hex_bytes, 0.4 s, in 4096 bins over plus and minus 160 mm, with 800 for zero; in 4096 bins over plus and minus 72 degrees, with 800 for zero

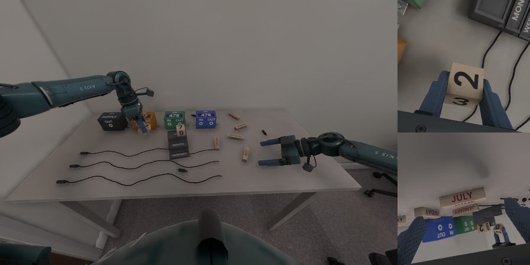R 266 427 361, -75 58 32, -40 -1 -92, 103. L -244 375 464, 19 98 -4, 28 -10 -95, 38. Base. Camera 477, 0 66 75, 100 0 0

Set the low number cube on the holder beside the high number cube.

80080080080080080010EB0388987B7E4B0E86DC2C800800800
